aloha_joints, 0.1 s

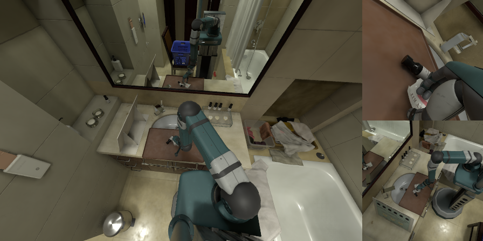R joints -35 73 112 -47 -11, 435 274 801, 14 -5 -99, 72 70 7, 30, tips 17 25 124, 21 70 126, 4 71 125. Torso joints 813. Base. Head 8 55. Camera 11 182 1755, 57 8 -82, 14 -99 0
[-0.615, 1.283, 1.960, -0.822, -0.197, 0.31, 0.017, 0.025, 0.124, 0.021, 0.070, 0.126, 0.004, 0.071, 0.125, 0.813, 0.000, 0.000, 0.000, 0.140, 0.959]

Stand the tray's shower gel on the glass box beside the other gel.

[-0.621, 1.293, 1.976, -0.836, -0.135, 0.45, 0.029, 0.012, 0.125, 0.021, 0.070, 0.125, 0.004, 0.071, 0.125, 0.813, 0.000, 0.000, 0.000, 0.140, 0.957]
